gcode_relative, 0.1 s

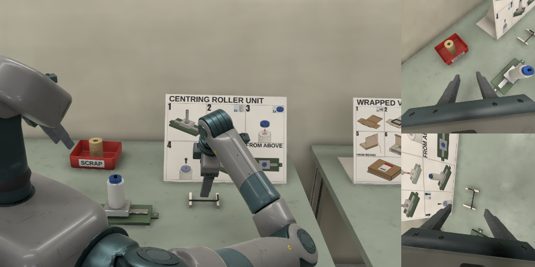R 681 1 950, 40 31 -86, -75 -44 -50, 100. L 548 425 1006, 48 -4 -88, -9 -100 0, 50. Base. Camera -300 -517 1625, 79 43 -43, 49 -87 3

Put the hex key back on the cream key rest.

M2
